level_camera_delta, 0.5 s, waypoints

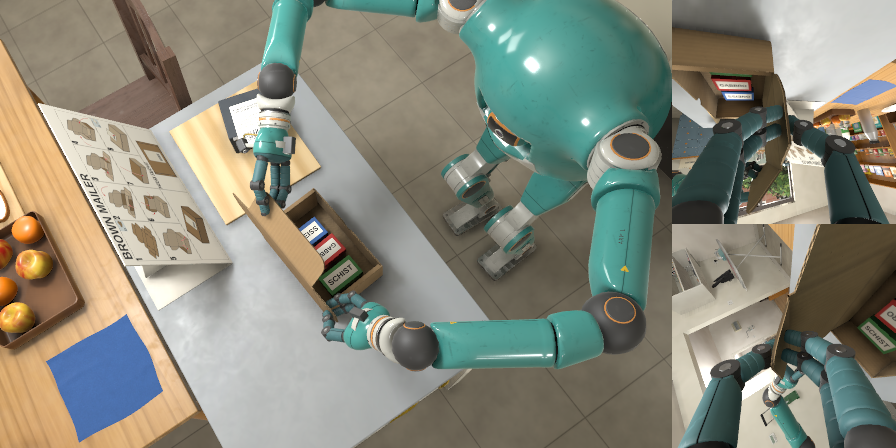R -210 1000 423, -10 36 -93, 38 87 30, 0, tips 0 -10 146, 12 7 145, -12 3 144. L -97 1072 237, -61 69 38, -64 -14 -76, 0, tips 0 7 145, 12 -8 146, -12 -9 146. Base. Camera 2018, -8 93 36, 100 8 0

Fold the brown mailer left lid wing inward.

R492535496476500531500t500517492i500491497m500495497 L495500495505500494500t500486492i500513495m500511495 B500500500
